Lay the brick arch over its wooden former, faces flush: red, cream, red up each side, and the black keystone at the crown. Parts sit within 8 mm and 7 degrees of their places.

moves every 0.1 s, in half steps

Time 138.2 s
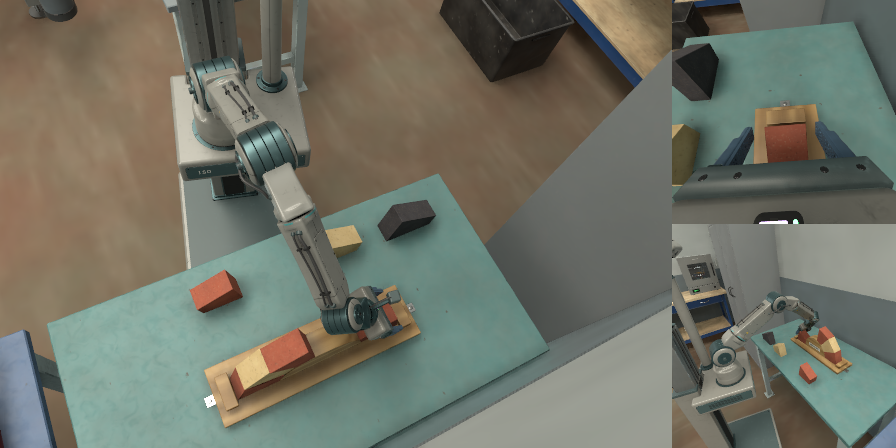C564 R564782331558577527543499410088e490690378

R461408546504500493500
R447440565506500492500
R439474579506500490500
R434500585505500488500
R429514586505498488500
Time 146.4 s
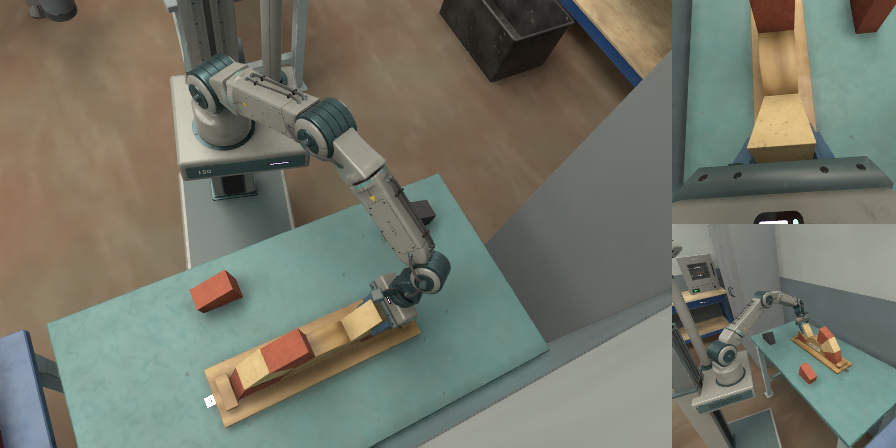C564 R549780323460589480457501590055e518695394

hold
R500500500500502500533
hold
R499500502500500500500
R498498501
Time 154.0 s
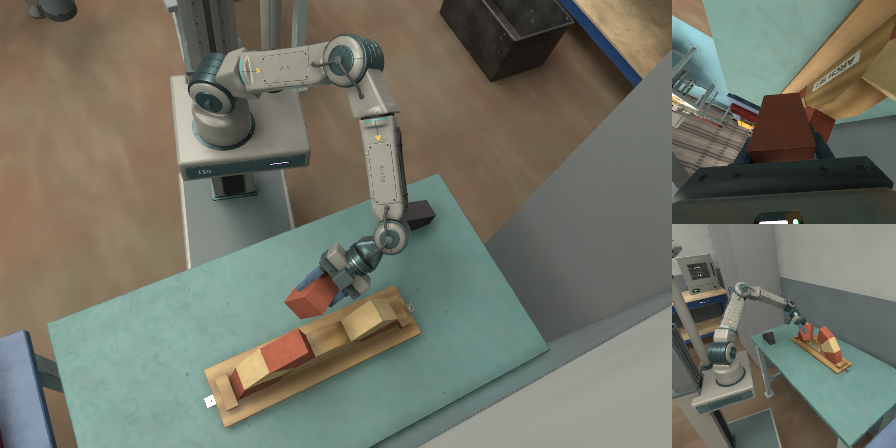C564 R516759328431561460569537438055e531683427

R564472478461546480500
R563480474459544480500
R561496466464538483500
R553512460469530486500
R537524463479516493500
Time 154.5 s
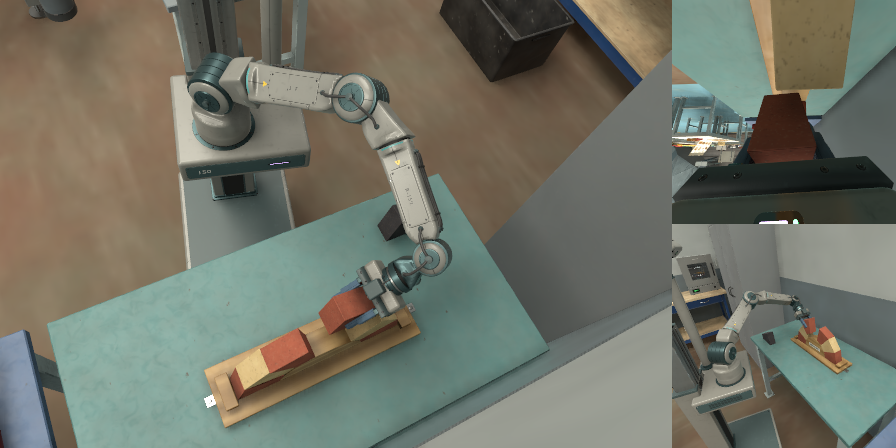C564 R532758319428561466544502410055e536699417

R523526471491506498500
R512516482
R506506490
R501498496
hold
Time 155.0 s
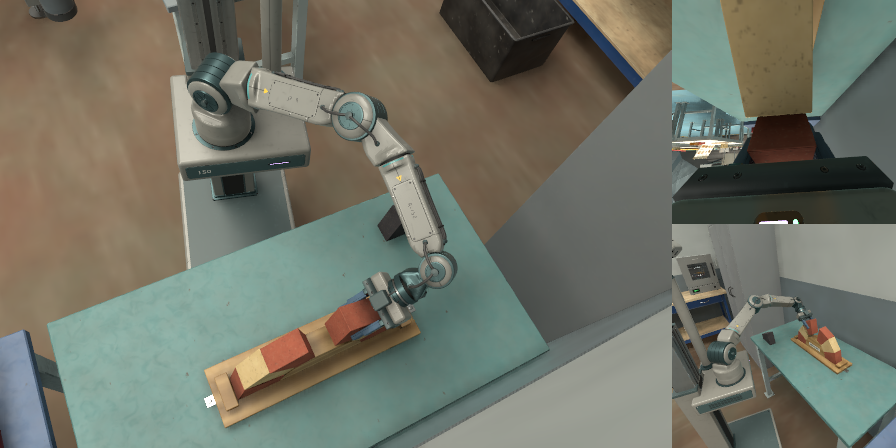C564 R535762316428561466543501410055e537707411

hold
hold
R501496502498500501500
hold
R499498502
R499504502498500501500
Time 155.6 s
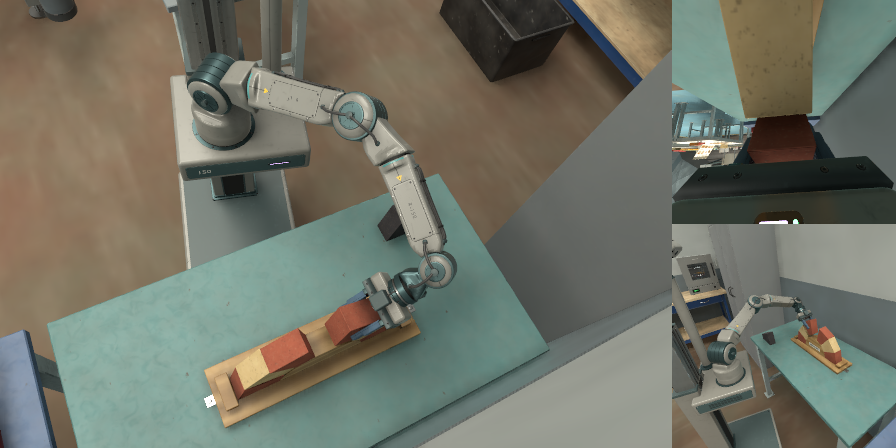C564 R535762316428560466543500410055e537707412

R501510504
R504516505
R503516503
R503514503
R502510501
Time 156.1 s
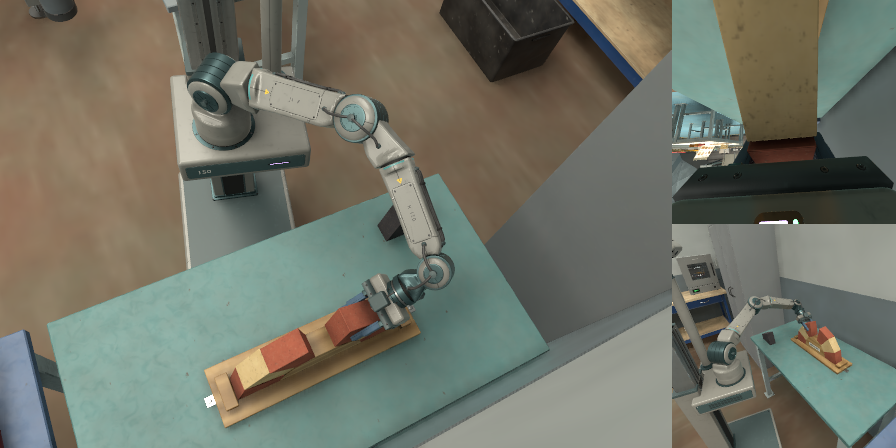C564 R535767316428560465543500410055e538709412

R501506502
R501500502
hold
hold
R498500501500500500533
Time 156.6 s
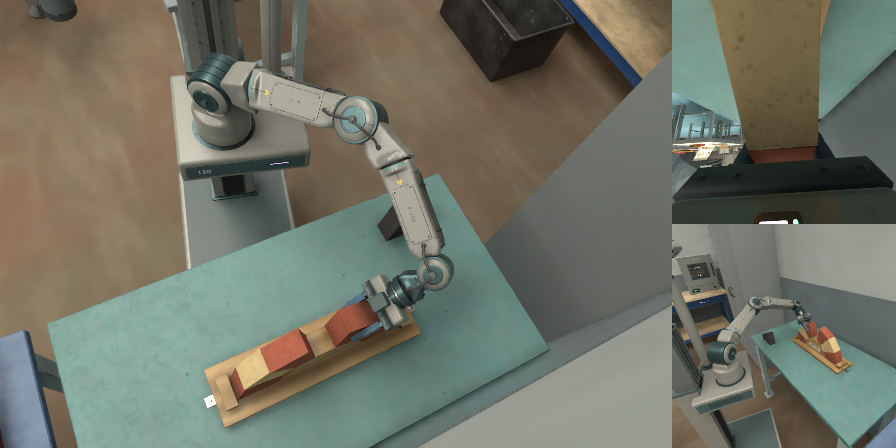C564 R535768316428560465543500410060e538710412

hold
R501498502
R502494501
R507484504
R515472508
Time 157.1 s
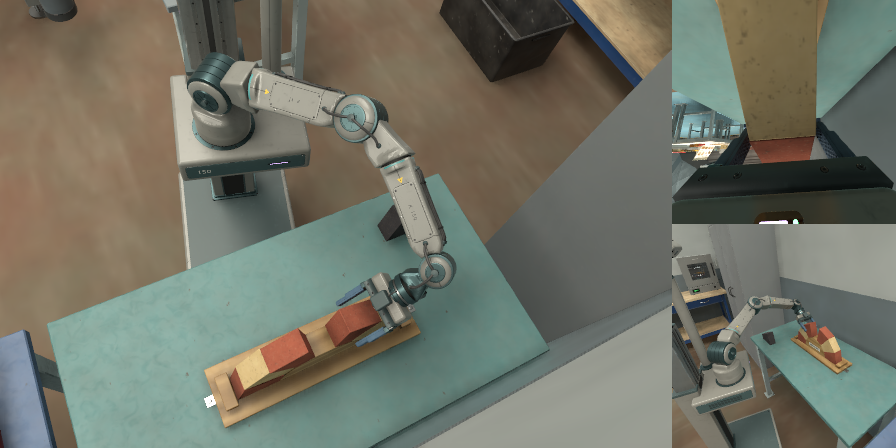C564 R537766317428560465543500410088e538709412

R529446521501500496500
R543428534505500488500
R549440557513500471500
R550470573522500459500
R542500582525500449500
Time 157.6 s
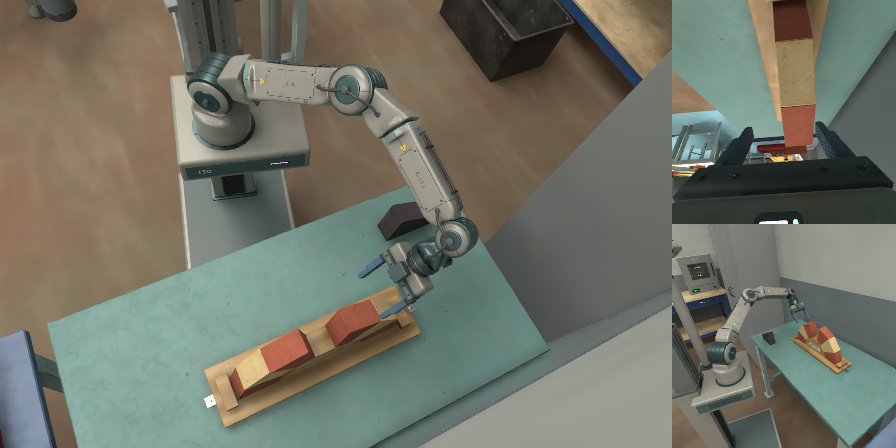C564 R549753331445579473543499410088e534694418

R535522581527500447500
R531534581528502444500
R531538581528502444500
R530538579526500445500
R531536581526500445500
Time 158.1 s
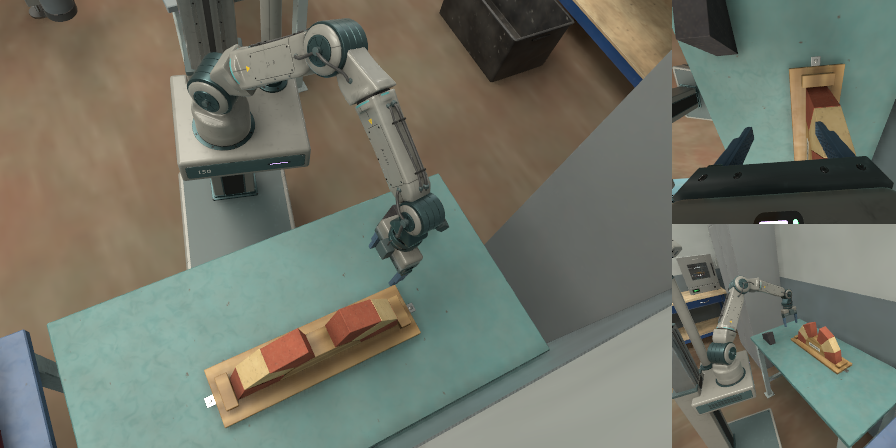C564 R558763353493600496543499410088e521672424

R530532579527500447500
R527530575527500447500
R526528572525500449500
R525526568524500452500e456482471
R524524564522500454500
